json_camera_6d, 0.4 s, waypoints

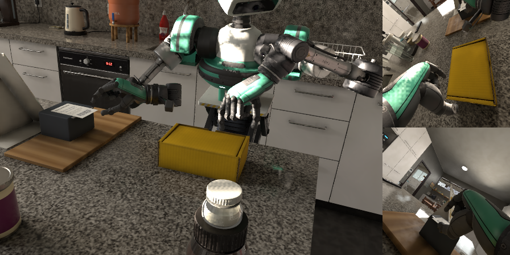R -265 -63 997, -83 55 2, -49 -73 -47, 16, tips 16 25 124, 15 69 125, 7 43 74, -10 40 66, -21 40 59. L 118 -7 863, -5 92 39, 98 -4 22, 48, tips 15 -4 124, 15 -89 125, 6 -44 74, -10 -40 66, -22 -39 60. Base. Camera 474, 5 -92 -40
{"right": {"position": [-0.265, -0.063, 0.997], "rotation": [0.247, 0.398, -0.883, -0.493, -0.733, -0.468], "gripper": 0.016, "thumb": [0.016, 0.025, 0.124], "index": [0.015, 0.069, 0.125], "middle": [0.007, 0.043, 0.074], "ring": [-0.010, 0.040, 0.066], "little": [-0.021, 0.040, 0.059]}, "left": {"position": [0.118, -0.007, 0.863], "rotation": [-0.213, -0.395, 0.893, 0.976, -0.041, 0.215], "gripper": 0.048, "thumb": [0.015, -0.004, 0.124], "index": [0.015, -0.089, 0.125], "middle": [0.006, -0.044, 0.074], "ring": [-0.010, -0.040, 0.066], "little": [-0.022, -0.039, 0.060]}, "base": [0.000, 0.000, 0.000]}

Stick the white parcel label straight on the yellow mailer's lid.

{"right": {"position": [-0.290, -0.042, 1.019], "rotation": [0.249, 0.398, -0.883, -0.408, -0.783, -0.468], "gripper": 0.017, "thumb": [0.016, 0.025, 0.124], "index": [0.016, 0.069, 0.125], "middle": [0.007, 0.043, 0.074], "ring": [-0.010, 0.040, 0.066], "little": [-0.022, 0.040, 0.059]}, "left": {"position": [0.118, -0.007, 0.864], "rotation": [-0.213, -0.395, 0.893, 0.976, -0.041, 0.215], "gripper": 0.048, "thumb": [0.015, -0.004, 0.124], "index": [0.015, -0.090, 0.126], "middle": [0.006, -0.044, 0.074], "ring": [-0.010, -0.041, 0.065], "little": [-0.021, -0.039, 0.060]}, "base": [0.000, 0.000, 0.000]}
